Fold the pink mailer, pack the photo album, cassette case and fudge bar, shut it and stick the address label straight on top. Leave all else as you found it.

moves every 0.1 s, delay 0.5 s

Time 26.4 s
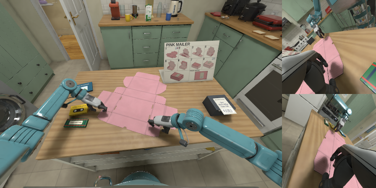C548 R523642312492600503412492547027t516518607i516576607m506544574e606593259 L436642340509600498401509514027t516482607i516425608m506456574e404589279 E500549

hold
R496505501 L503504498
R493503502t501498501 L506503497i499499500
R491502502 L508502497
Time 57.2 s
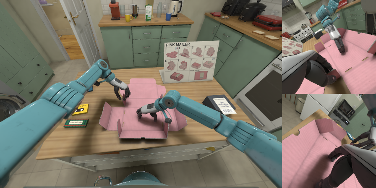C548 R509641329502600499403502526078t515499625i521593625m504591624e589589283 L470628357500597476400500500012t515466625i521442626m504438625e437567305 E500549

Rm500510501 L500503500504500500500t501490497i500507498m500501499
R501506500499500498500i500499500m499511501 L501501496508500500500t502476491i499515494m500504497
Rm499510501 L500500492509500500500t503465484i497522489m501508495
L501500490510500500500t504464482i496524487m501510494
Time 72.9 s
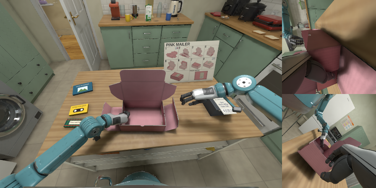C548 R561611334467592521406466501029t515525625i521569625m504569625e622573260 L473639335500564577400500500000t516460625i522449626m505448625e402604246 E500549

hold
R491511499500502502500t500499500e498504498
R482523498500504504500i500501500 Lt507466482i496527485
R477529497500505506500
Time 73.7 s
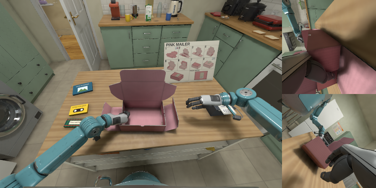C548 R569621335450584522414449502029t515525625i521569625m504569625e618580259 L473639335500564577400500500000t516460625i522449626m505448625e402604246 E500549

R481489499506504510500m500502500
R486488499505504510500t500497500i500505500m500503500
R489490499505504508500t500498500i500504500m500502500
R489492500504503507500t500495500i500507500m500505500e496506492
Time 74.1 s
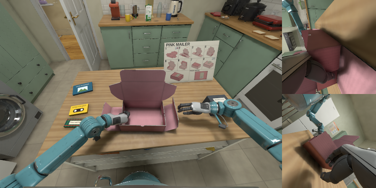C548 R559632334445579526419441507030t515524625i521570626m504569625e613588257 L473639335500564577400500500000t516460625i522449626m505448625e402604246 E500549

R487492500503503507500t500498500i500505500m500502500e495506495
R483493500503503508500t500494500i500508500m500505500
R480493499503502509500t500498500i500504500m500502500
R475495500502500510500t500495500i500507500m500505500
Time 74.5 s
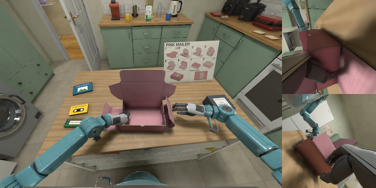C548 R551629334436569535428430506035t515522625i521571625m504572625e609593252 L473639335500563577400500500000t516460625i522449626m505448625e402604246 E500549

R472498501501499508500t500498500i500504500m500502500
R474498502500497498500t500495500i500505500m500504500
R479497502499495488500i500502500
R485498502499496483500t501498500i500499500e517483515
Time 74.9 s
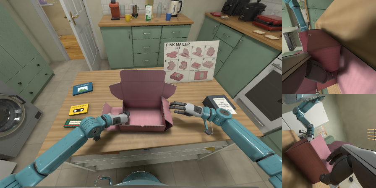C548 R545625334431560542437423506044t515518625i521578625m504576625e607597249 L473639335500564577400500500000t516460625i522449626m505448625e402604246 E500549

R487500501499497482500t501501500i500497500m500499500
R489501500499498481500t501504500i500498500
R490502500500499481500t501508499i500496500m500497499
R491503500500500482500
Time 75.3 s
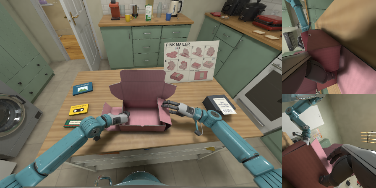C548 R534623334426553542443418503054t514513625i521584625m504580625e601601250 L473639335500564577400500500000t516460625i522449626m505448625e402604246 E500549

R492503500500500484500t501507500i500496500m500498500
R495501501500500490500t501506500i500497500m500498500
Rm500498500
R498501500i500498500
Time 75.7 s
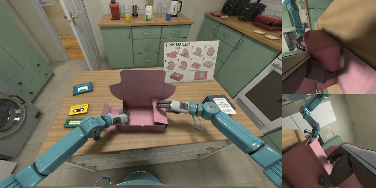C548 R529623335441571538423436501056t514511624i521583625m504581625e607593257 L473639335500564577400500499000t516460625i522449626m505448625e402604246 E500549

hold
hold
Rt502505500i500499500
R497501500499499496500t502504500i500499500
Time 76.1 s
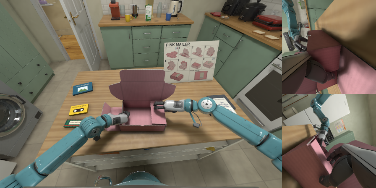C548 R527625335458582538411454501049t514515624i521580625m504578625e611586263 L473639335500563577400500500000t516460625i522449626m505448625e402604246 E500549

R496503500499499489500t502502500i501500500m500501500
R495505501500499484500t501501500i500499500e501484520
R495506501500499482500
R496507501499499482500t501505500i500498500m500499500
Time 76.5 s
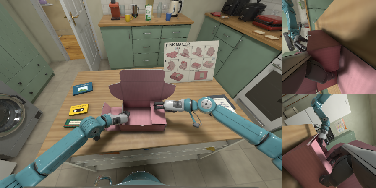C548 R527625335459583538411455501048t514515624i521579625m504577625e611586263 L473639335500563577400500500000t516460625i522449626m505448625e402604246 E500549

R497508501499500482500t501508499i500496500m500498500
R498509501500500483500
R499509501500500484500t501508499i500495499m500498500
R500510501500500486500t501509499i500495499m500497500
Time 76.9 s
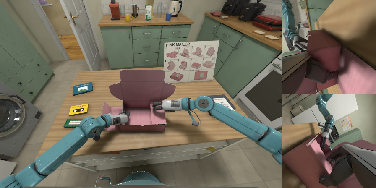C548 R527626335470588538405467501049t514515624i521579625m504578625e612582268 L473639335500563577400500500000t516460625i522449626m505448625e402604246 E500549

R501510501501500488500t501509499i500495499m500497500
R502510500503500492500t501510499i500495500m500497500
R503510499506499496500t501510499i500495500m500496500
R503511498508499500500t501511498i500495499m500496499
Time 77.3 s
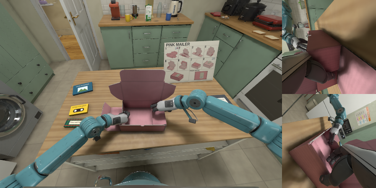C548 R527629335493593537400493500044t514518624i521576625m504576625e609580275 L473639335500563577400500499000t516460625i522449626m505448625e402604246 E500549

R504511498510499503500t501511498i500494499m500496499
R504511498511499506500t502512497i500494499m500496499
R505512498512499507500t502512498m500496500
R505513499512500506500t502512497i500493499
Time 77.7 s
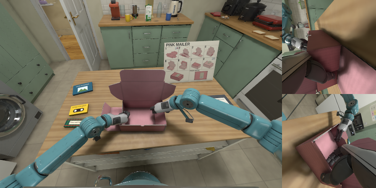C548 R528632336509591540400510500034t514523624i521571624m504573625e605580278 L473639335500563577400500499000t516460625i522449626m505448625e402604246 E500549

R504514502510500505500t503513497i500492499m500497500
R503514505509500504500t503513496i500490498m500497499
R503514507508500503500t503514496i500490498m500496499
R503513507508500502500t503514496i500490497
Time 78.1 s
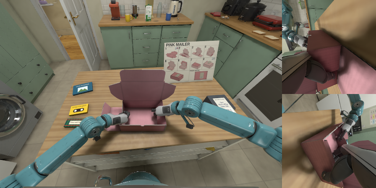C548 R529635336505585552400506500024t514528623i521566624m504568624e609582272 L473639335500563577400500499000t516460625i522449626m505448625e402604246 E500549

R503513507508501502500t504515496i499490497m500497499
R504514506507501502500t504517495i499490497m500497499
R504515506t503518494m500497499
R504514506503499499500t502519494i499490497
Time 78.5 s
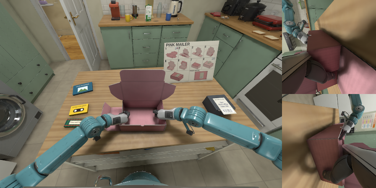C548 R530637337498576565400497500017t513532622i521564624m504564624e611585265 L473639336500563577400500499000t516460625i522449626m505448625e402604247 E500549

R504510506501499499500
R504506506500499500500t502515495i500493498m500499500
R504502506499498501500t502510497i500495498m500500501
R504501504499498501500t503518493i500489496m500496499
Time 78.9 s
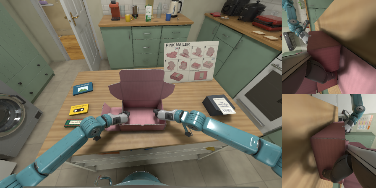C548 R530638339496569572400493501013t515533622i521561623m504561623e610588262 L473639336499563577400500499000t516460625i522449626m505448625e402604247 E500549

R503501504t504521492i499485495m500494498
Rt503523491i499482494m500491497
Rt503523490i499482493m500490496
R502502502t504524489i499481492m501490496
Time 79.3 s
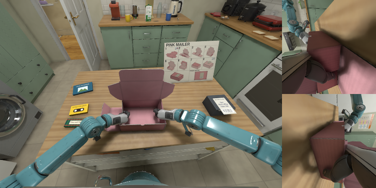C548 R530638339497572570400494501011t514535622i521561624m504561623e611587263 L473639335500563577400500499000t516460625i522449626m505448625e402604246 E500549

Rt504526489i499480492m501489496
Rt504526488
hold
hold
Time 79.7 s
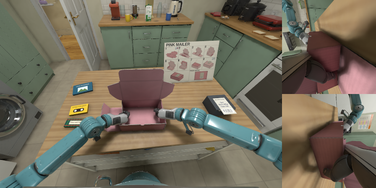C548 R531638339495573568400493500009t515537622i521561624m504561624e611585265 L473639335499563577400500499000t517460625i522449626m505448625e402604246 E500549

hold
R502503503495500500500
R502503504489499500500
R502504504486499500500 Lt506466483i496528484m499505497
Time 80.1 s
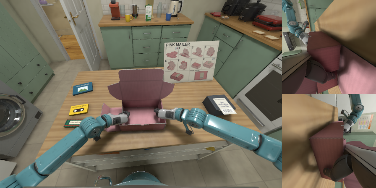C548 R531638339495573569400493500008t514538622i521559624m505560624e611585265 L473639335499563577400500499000t517460625i522449626m505448625e402604246 E500549

R501504504485499500500
R501505503485499500500
R501506503487499500500
R500506502496500500500 Lm501504498
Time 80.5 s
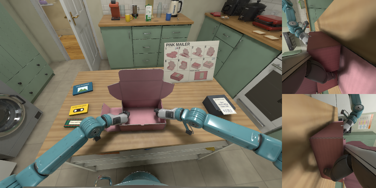C548 R531638339495574567400493500007t514538622i521559624m505560624e611585266 L473639335499563577400500499000t517460625i522449626m505448625e402604246 E500549

R500505500506501500500t506523490
R500505499511501500500
R500504499513501500500
R500503499514501500500
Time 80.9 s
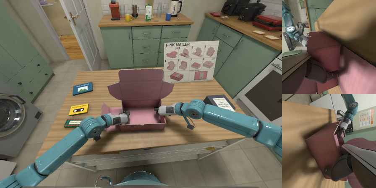C548 R531638339494586551400493500004t514540621i521557624m505559623e611578274 L473639335499563577400500499000t516460625i522449626m503449624e402604246 E500549

R500502500513501500500
R500501500508501500500
hold
Rm500490495
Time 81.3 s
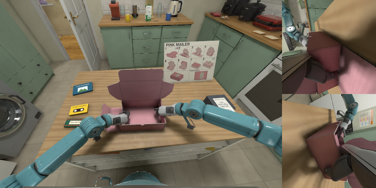C548 R531638339494583556400493500004t514540621i521557624m505559623e611579272 L473639335499563577400500499000t516460625i522449626m504448624e402604246 E500549

hold
hold
R500505503503499500500t504518492i499487494m500492495
R499507504505499500500t504514495i499490496m500493497
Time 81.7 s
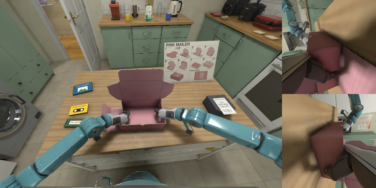C548 R531638339495573568400493500004t514540622i521557624m505559624e612584266 L473639335500563577400500499000t516460625i522449626m504448624e402604246 E500549

R499510505505498500500t504511496i499492497m500494497 Lt505466482
R499513506506498500500t503510497i500494498m500496498
R500515507506498500500t502511496i500496498m500499499
R501518506506498500500t501511497i500497499
R501518506t501510496i500498499
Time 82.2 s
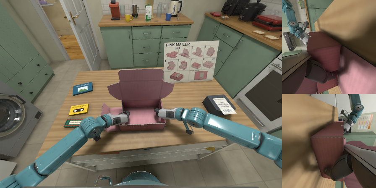C548 R531638339495573569400493500004t515539622i521557624m504559624e612584266 L473639335499563577400500499000t516460625i522449626m504448624e402604246 E500549

Rt500508498i500499500m500500501
Rt501503499m500500501
Rt501501500i500501500m500501500
Rt501500500i500502500m500502499
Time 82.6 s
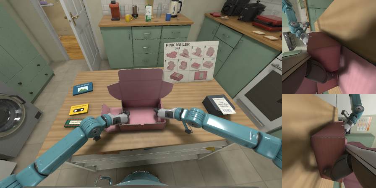C548 R530638341493570571400492497006t516536623i521555623m504557623e611584267 L472639336499563577400500499000t516460625i521449626m504448624e402605247 E500549

Rt501500499i500503500m500503499
Rt501500499i500503500m500503500
hold
hold
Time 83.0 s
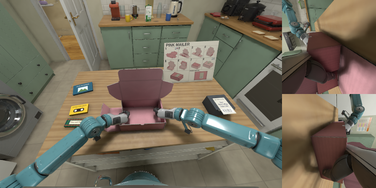C548 R529639341492570571400492497008t515534623i521555623m504557624e611585267 L473639336499563578400500499000t516460625i522448626m504448624e402605247 E500549

hold
Rt502501500
R504514504
Rt502502500
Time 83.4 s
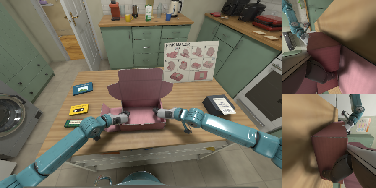C548 R529639341491570571400492496014t515531623i521558623m504561623e611584268 L473639336499563577400500499000t516460625i522448626m504448624e402605247 E500549

R504512503
R504503504499500498500 Lt504466483i496529484
R504495505494500498500
R503493505496500500500t500501499
Rt499498500i500503501m500502501
R500500500
Rt499498501i500502501
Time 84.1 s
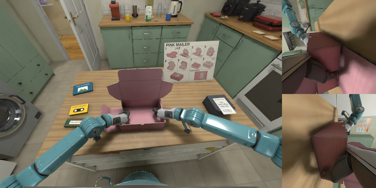C548 R529639341491570571400492496014t516531623i521559623m504561623e611584268 L473639336499563577400500499000t516460625i522448626m504448624e402605247 E500549

Ri500502501m500501501
Rt499498501i500502501m500502501
R500498500499500500500i500503501m500502501 Lt503474489i497522489m500503499
R500487499492499500500 L498505501501501501500t501491497i499508497m500501499
